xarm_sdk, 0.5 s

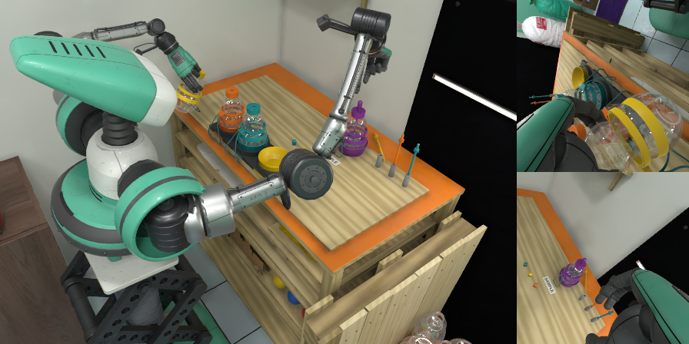R 594 -163 1310, 1 1 -100, 86 50 1, 40, tips 15 20 125, 24 74 126, 6 74 125, -10 40 66, -22 39 59. L 434 439 1074, 55 16 -82, 9 96 26, 57, tips 15 -10 125, 24 -83 125, 5 -82 125, -10 -43 56, -22 -42 51. Base. Camera -162 -789 1848, 44 61 -66, 82 -57 2
right.set_servo_cartesian([594.0, -163.3, 1310.2, 179.2, -0.2, 120.2])
right.set_gripper_position(350)
right.move_thumb(14.8, 19.6, 124.7)
right.move_index(23.7, 74.1, 125.6)
right.move_middle(6.3, 74.2, 125.4)
right.move_ring(-9.6, 40.3, 65.7)
right.move_little(-21.5, 39.2, 59.5)
left.set_servo_cartesian([433.5, 438.6, 1073.6, 162.7, 31.1, 165.3])
left.set_gripper_position(508)
left.move_thumb(15.4, -9.8, 124.7)
left.move_index(23.6, -82.7, 125.5)
left.move_middle(5.4, -81.6, 125.1)
left.move_ring(-10.4, -42.8, 56.1)
left.move_little(-22.2, -41.9, 50.6)
base.move(0.0, 0.0, 0.0)

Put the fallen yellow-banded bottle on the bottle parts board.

right.set_servo_cartesian([594.0, -163.3, 1310.3, 179.2, -0.2, 120.2])
right.set_gripper_position(348)
right.move_thumb(14.9, 19.5, 125.0)
right.move_middle(6.2, 74.2, 125.8)
right.move_ring(-9.7, 39.5, 65.0)
right.move_little(-21.5, 39.4, 59.8)
left.set_servo_cartesian([515.5, 474.4, 1083.7, 160.4, 48.8, 161.2])
left.set_gripper_position(377)
left.move_thumb(18.4, -49.9, 114.6)
left.move_index(21.9, -61.8, 122.3)
left.move_middle(5.5, -63.2, 120.8)
left.move_ring(-10.1, -42.3, 56.4)
left.move_little(-21.8, -41.9, 50.4)
base.move(0.2, 0.0, 0.0)
